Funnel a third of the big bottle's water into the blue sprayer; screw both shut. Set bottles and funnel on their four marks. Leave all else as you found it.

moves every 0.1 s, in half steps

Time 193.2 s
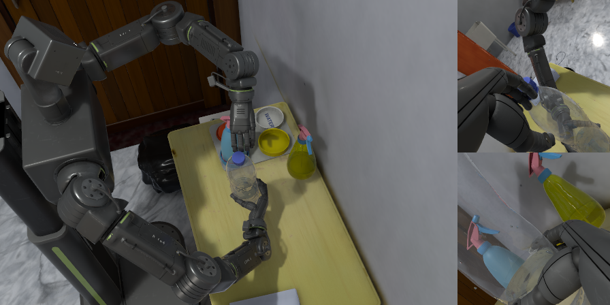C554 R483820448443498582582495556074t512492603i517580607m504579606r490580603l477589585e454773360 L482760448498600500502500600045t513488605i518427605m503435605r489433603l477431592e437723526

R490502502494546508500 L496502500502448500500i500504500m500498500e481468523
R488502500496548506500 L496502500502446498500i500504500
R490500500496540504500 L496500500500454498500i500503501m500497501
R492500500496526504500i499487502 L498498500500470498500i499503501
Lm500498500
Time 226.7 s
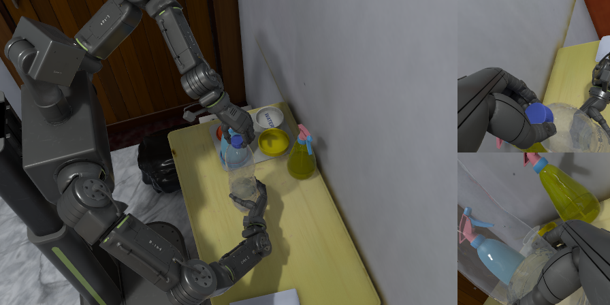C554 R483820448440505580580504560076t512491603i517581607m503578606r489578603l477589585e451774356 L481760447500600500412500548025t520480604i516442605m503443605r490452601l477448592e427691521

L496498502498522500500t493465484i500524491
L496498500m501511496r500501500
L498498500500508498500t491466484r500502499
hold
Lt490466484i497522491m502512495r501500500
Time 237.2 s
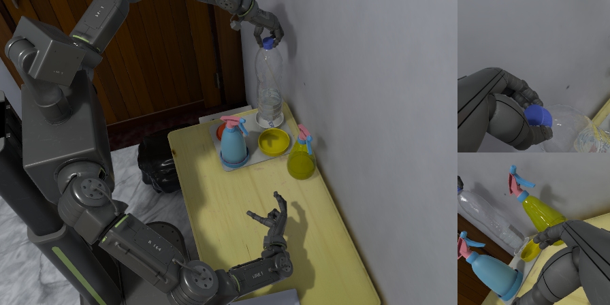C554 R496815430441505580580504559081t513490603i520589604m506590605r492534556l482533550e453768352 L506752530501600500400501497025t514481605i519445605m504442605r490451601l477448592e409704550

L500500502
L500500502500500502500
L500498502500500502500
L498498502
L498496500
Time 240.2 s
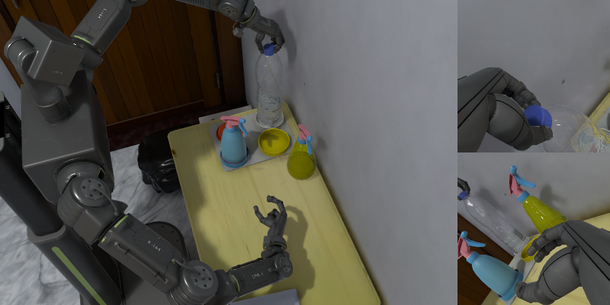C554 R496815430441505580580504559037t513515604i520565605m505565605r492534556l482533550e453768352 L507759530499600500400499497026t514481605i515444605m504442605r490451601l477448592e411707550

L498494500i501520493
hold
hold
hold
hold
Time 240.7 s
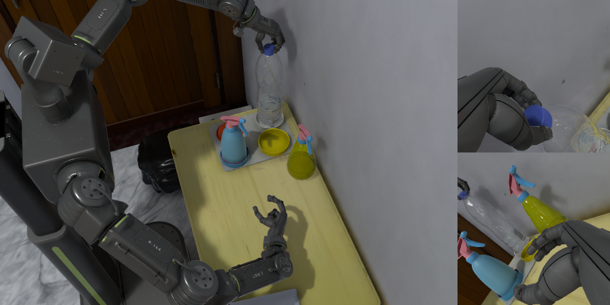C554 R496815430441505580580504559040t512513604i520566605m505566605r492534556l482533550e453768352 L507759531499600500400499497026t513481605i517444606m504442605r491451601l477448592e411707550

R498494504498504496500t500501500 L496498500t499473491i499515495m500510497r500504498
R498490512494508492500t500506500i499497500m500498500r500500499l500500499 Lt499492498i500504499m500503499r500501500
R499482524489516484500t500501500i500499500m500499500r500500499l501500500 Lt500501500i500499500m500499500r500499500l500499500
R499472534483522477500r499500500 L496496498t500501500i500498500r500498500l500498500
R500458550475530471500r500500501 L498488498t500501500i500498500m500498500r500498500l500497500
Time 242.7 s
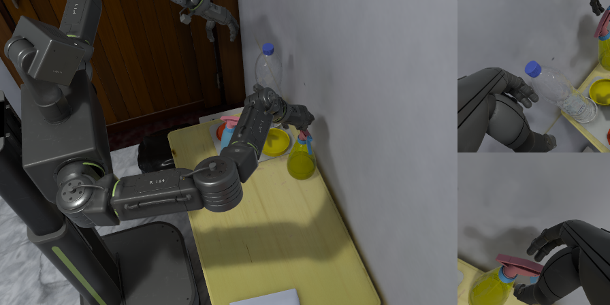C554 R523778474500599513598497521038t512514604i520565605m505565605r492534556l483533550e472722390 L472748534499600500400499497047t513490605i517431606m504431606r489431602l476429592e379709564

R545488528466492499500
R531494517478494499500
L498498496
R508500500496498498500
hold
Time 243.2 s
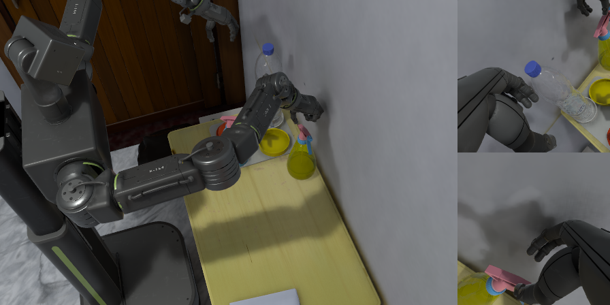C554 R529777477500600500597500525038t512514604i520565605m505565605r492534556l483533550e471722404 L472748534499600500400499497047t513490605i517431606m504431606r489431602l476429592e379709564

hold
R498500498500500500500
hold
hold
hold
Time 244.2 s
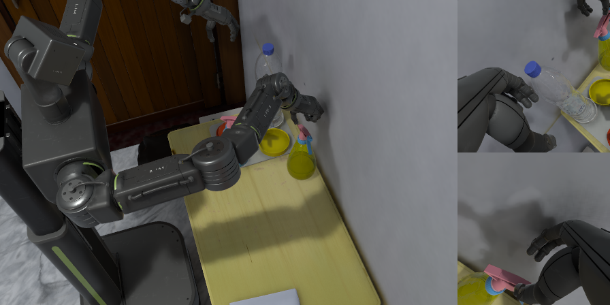C554 R529777477500600500597500525038t512514604i520565605m505565605r492534556l483533550e471722403 L472748534499600500400499497047t513490605i517431606m504431606r489431602l476429592e380709563

hold
hold
R498504498
R498512498
R498522498
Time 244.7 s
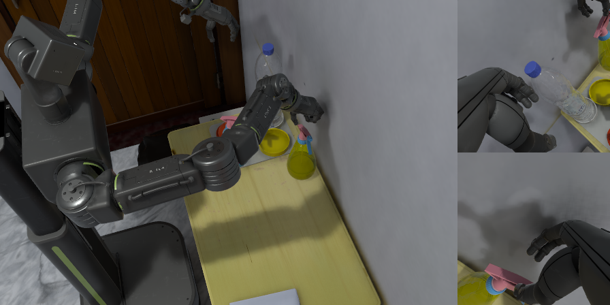C554 R529778477500600500597500525038t512514604i520565605m505565605r492534556l483533550e471723404 L472748534499600500400499497047t513490605i517431606m504431606r489431602l476429592e380709563

R498532498
R498542498
R498550498e500524510
R498546498
R498538498
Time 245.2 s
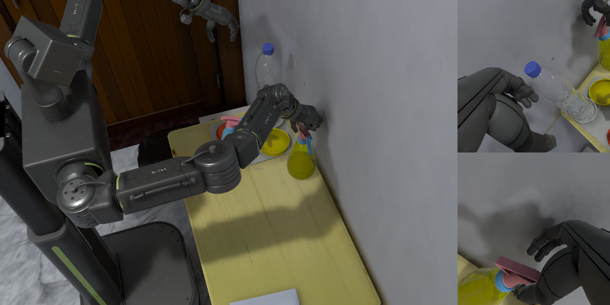C554 R529788477500600500597500525038t512514604i520565605m505565605r492534556l483533550e471727405 L472748534499600500400499497047t513490605i517431606m504431606r489431602l476429592e380709563

R498524498
R498516496
R498508496
hold
hold
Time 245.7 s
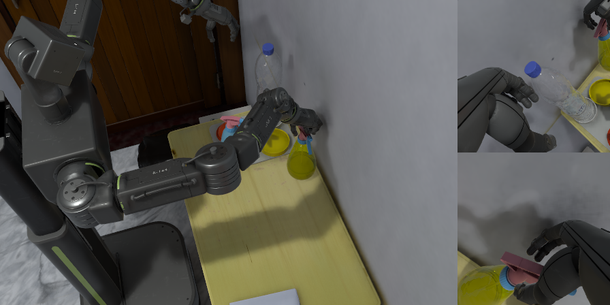C554 R529791477500600500597500525038t512514604i520565605m505565605r492534556l483533550e471729405 L472748534499600500400499497047t513490605i517431606m504431606r489431602l476429592e380709563

hold
Rt500503500i500498500m500498500
Rt500505500i500496500m500496500
Ri500496500m500496500
Rt500504500i500496500m500496500
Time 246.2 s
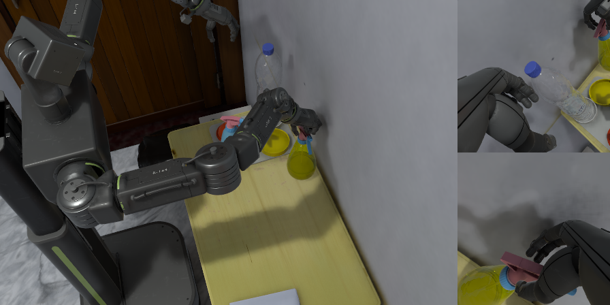C554 R529791477500600500597500525030t512518604i520561605m505561605r492534556l483533550e471729405 L472748534499600500400499497047t513490605i517431606m504431606r489431602l476429592e380709563

Rt500504500i500496500m500496500
Ri500496500m500496500
Rt500503500i500496500m500496500
Rt500504500i500496500m500496500
Ri500496500m500496500
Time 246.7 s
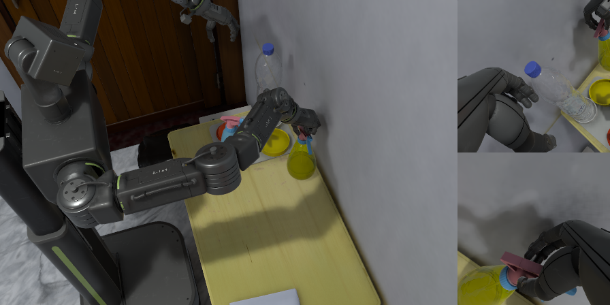C554 R529791477500600500597500525020t513523604i520555605m505555605r492534556l483533550e471729405 L472748534499600500400499497047t513490605i517431606m504431606r489431602l476429592e380709563

Rt500504500i500496500m500496500
Rt500504500i500496500m500496500
Rt500499500i500496500m500496500
Ri500496500m500495500
Rt500501500i500499500m499500500
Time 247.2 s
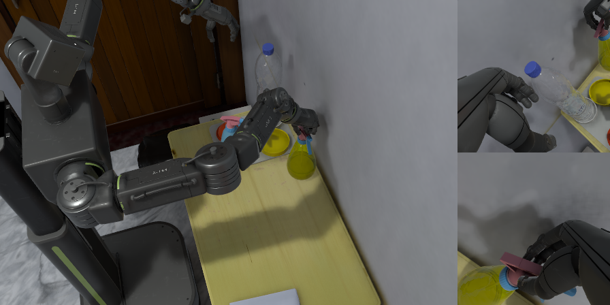C554 R529791477500600500597500525014t512523605i520550605m505550605r492534556l483533550e471729405 L472748534499600500400499497047t513490605i517431606m504431606r489431602l476429592e380709563

R498498498t501513497i499497499m500497498r500500499l500500499
Rt502523492i498493497m499494496r500500497l500500498
Rt503528488i498488495m500488494
Rt503525489i498488495l501500498
Rt503524490i498487495m499487494r500500498l501500498
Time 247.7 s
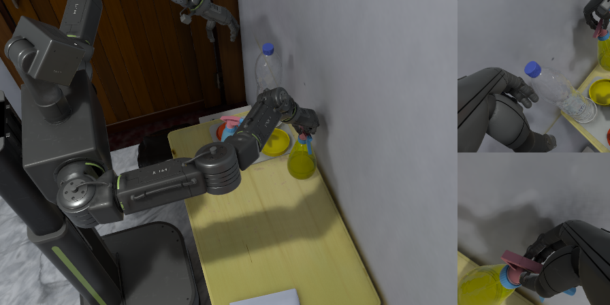C554 R529791477500600500597500525010t513528604i521551605m506551605r492534553l483533548e471729405 L472748534499600500400499497047t513490605i517431606m504431606r489431602l476429592e380709563

Rt503523490i497487495r500500498
Rr500500498l500500498
hold
Rr500500498l500500498
hold
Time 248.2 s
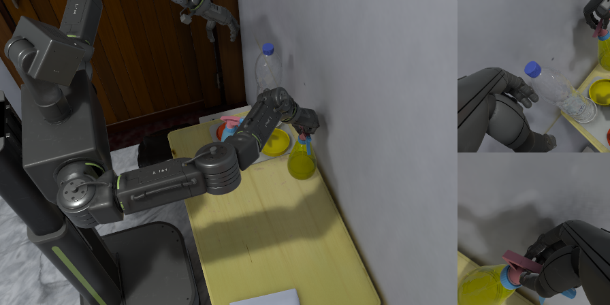C554 R529791477500600500597500525009t513528604i520551605m504550605r492533550l482533545e471729405 L472748534499600500400499497047t513490605i517431606m504431606r489431602l476429592e380709563

R498496496
R496492496r500501498l500501498
R496486498
R494480500
R488472506502498500500
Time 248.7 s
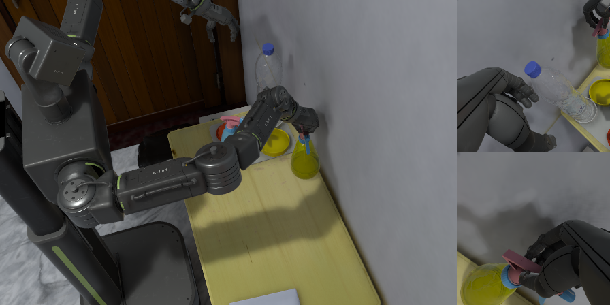C554 R529789477500600500597500525009t513528604i520550605m504549605r492534548l482534543e471728405 L472748534499600500400499497047t513490605i517431606m504431606r489431602l476429592e380709563

R482466511502494500500t501523490m501489494r499501499l500501499
R475460519500490500500
R471460527500488500500
R467464537500486500500
R462470545500484500500e491484526
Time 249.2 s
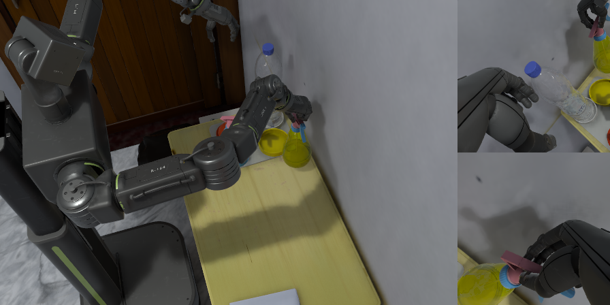C554 R523782483500600500594500533009t513528604i520550605m506550605r491535547l482535543e471725406 L472748534499600500400499497047t513490605i517431606m504431606r489431602l476429592e380709563

R456478553500480500500
R452484558500478500500
R452492560502476500500
R454498558502478500500
R458504555502480500500
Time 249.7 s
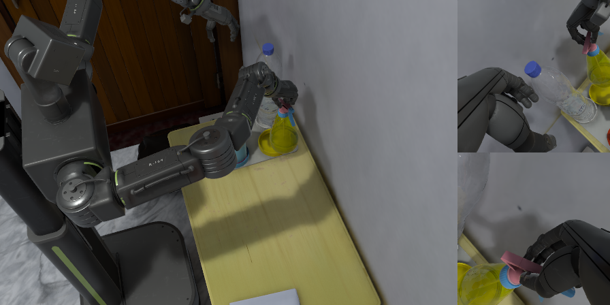C554 R514780496500600500588500548009t512528604i520550605m506550605r491535547l482535543e469724413 L472748534499600500400499497047t513490605i517431606m504431606r489431602l476429592e380709563

R462508549500482500500
R467508539500486500500
R475506529502488498500
R481504517
R488502510502496500500e498518510
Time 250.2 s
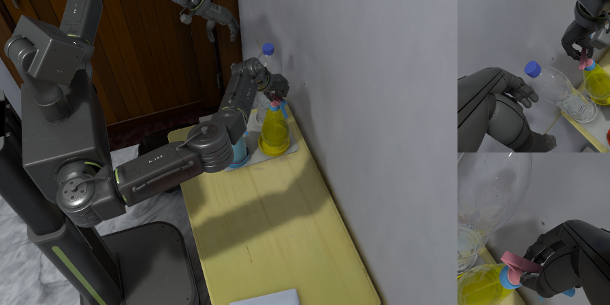C554 R509782504500600501583499556009t512528604i520550605m506550605r491535547l482535543e467726418 L472748534499600500400499497047t513490605i517431606m504431606r489431602l476429592e380709563

R492500504500498500500
hold
R498496498
hold
hold
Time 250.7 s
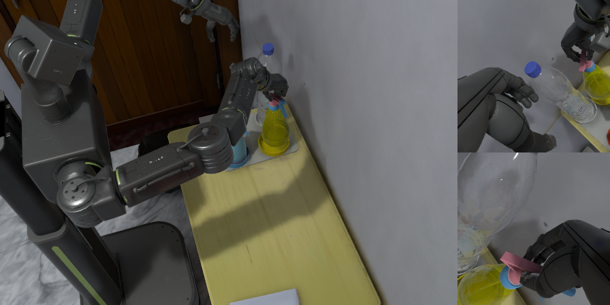C554 R508783505500600500583500556009t512528604i520550605m506550605r491535547l482535543e467728419 L472748534499600500400499497047t513490605i517431606m504431606r489431602l476429592e380709563

hold
hold
Rt504522491r500501499
hold
hold
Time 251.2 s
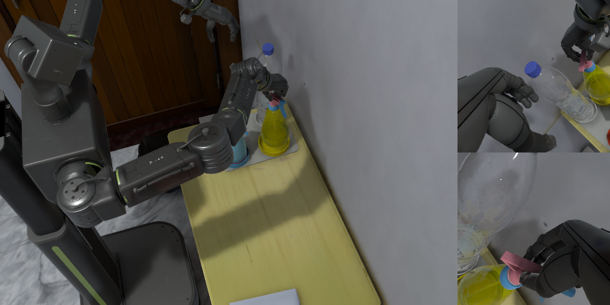C554 R508783505500600500583500556009t513528604i520550605m506550605r491536547l482535542e467728419 L472748534499600500400499497047t513490605i517431606m504431606r489431602l476429592e380709563

hold
hold
hold
hold
hold
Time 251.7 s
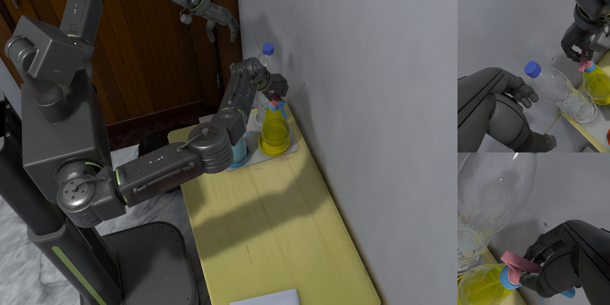C554 R508783505500600500583500556009t513528604i520550605m506550605r491536547l482535542e467728419 L472748534499600500400499497047t513490605i517431606m504431606r489431602l476429592e380709563

hold
hold
hold
hold
hold
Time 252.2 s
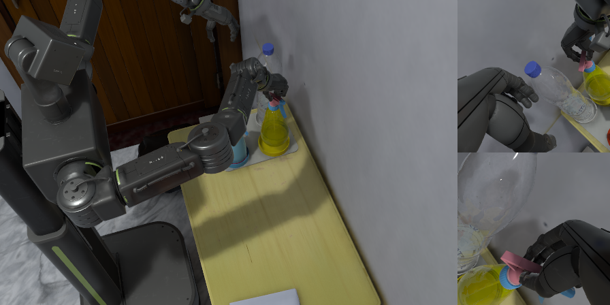C554 R508783505500600500583500556009t513528604i520550605m506550605r491536547l482535542e467728419 L472748534499600500400499497047t513490605i517431606m504431606r489431602l476429592e380709563

hold
hold
R498498496
R498502498498500500500e498516508
R498504498e498518508
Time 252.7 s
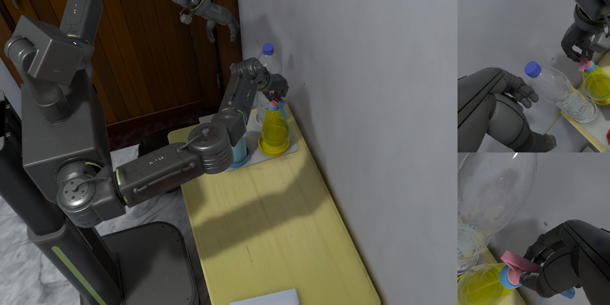C554 R508783505500600500583500556009t513528604i520550605m506550605r491536547l482535542e467729419 L472748534499600500400499497047t513490605i517431606m504431606r489431602l476429592e380709563

R498504498e498520504
Rm498487493
hold
hold
hold
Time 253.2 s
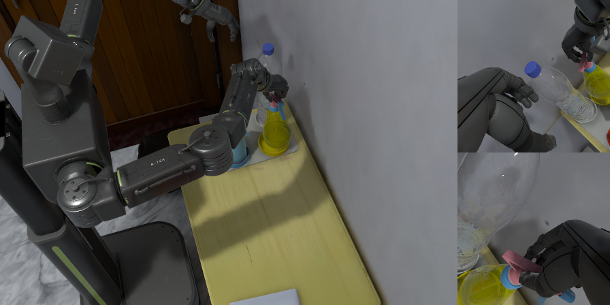C554 R509784505500600499583500556009t513528604i520550605m503549604r491536547l482535542e467731419 L472748534499600500400499497047t513490605i517431606m504431606r489431602l476429592e380709563

hold
R498498498
R498502498
R498506498t501522491i498487495m501489495e498520504 Le504502500
R498506496e500526504
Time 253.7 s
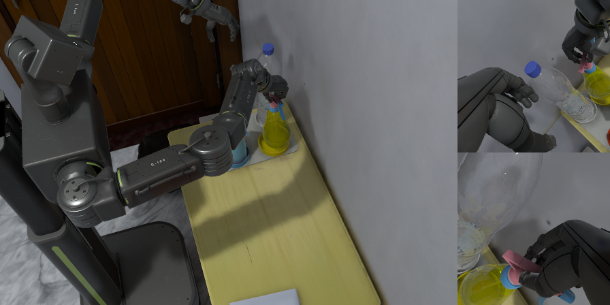C554 R508785505500600499583501556009t513528604i520550605m503549605r491536547l482535542e467732419 L472748534499600500400499497047t513490605i517431606m504431606r489431602l476429592e380709563

R498508496e498526500
R498508496e498522502
R498508498e498520506
R498510496e498522504 Le502502498
R498508498e498516506
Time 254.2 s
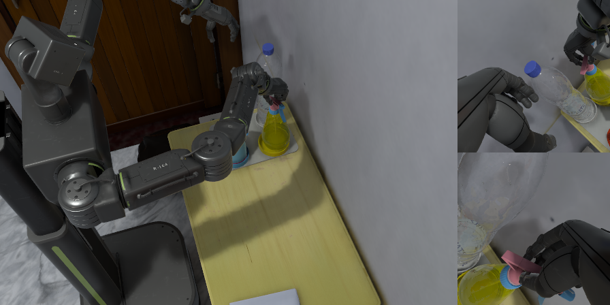C554 R509788505500600499583501556009t513528604i521549605m504549605r491536547l482535542e467737419 L472748534499600500400499497047t513490605i517431606m504431606r489431602l476429592e380709563

R498508496e498514506
R496510496500500500500e498512508
R496508496
R498508498
R498496498
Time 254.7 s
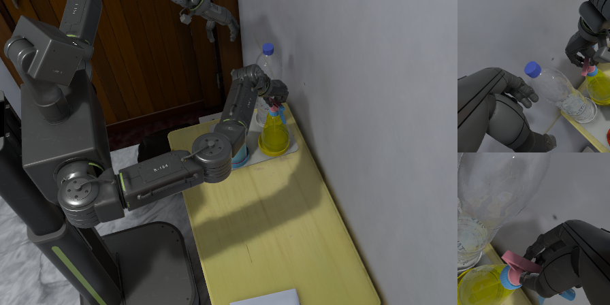C554 R509789505500600499583501556008t512528604i521549605m504549605r491536547l482535542e467739419 L472747534499600500400499497047t513490605i517431606m504431606r489431602l476429592e380709563

hold
hold
hold
Rt501522491i497487494m501488493
hold
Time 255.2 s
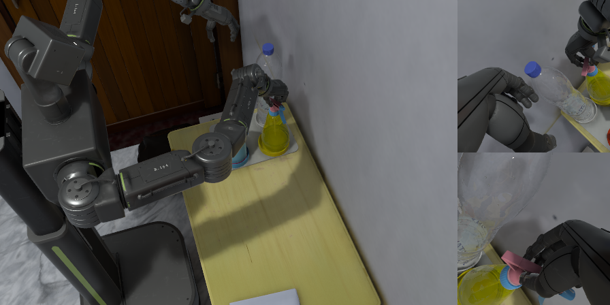C554 R509789505500600499583501556009t512528604i521549605m505549605r491536547l482535542e467739419 L472748534499600500400499497047t513490605i517431606m504431606r489431602l476429592e380709563

R498498496t501516494i497491496m500491495
Rt500505499i499498500m499497499
Rt501500500i500501500m498500500
Rt501499500i501502500m499501500
Rt501498500i500502500m499501500
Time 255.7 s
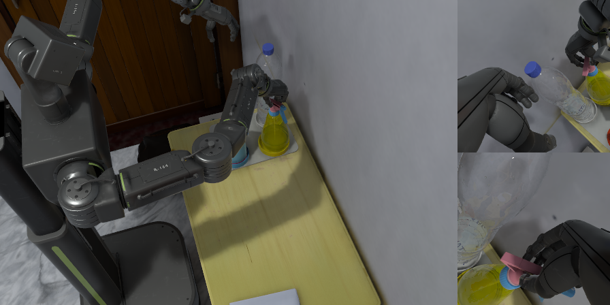C554 R509789505500600499583501556013t511526604i521551605m504551606r491536547l482535542e467739419 L472748534499600500400499497047t513490605i517431606m504431606r489431602l476429592e380709563

Rt501498500i500503500m499502500
Rt501494500i500506500m499506499r500500501l500500501
Rt501488500i500512500m500512499r500499503l500498504
Rt500487500i499514500m501514500r500498506l500499503
Rm502511500r500500504l500499505
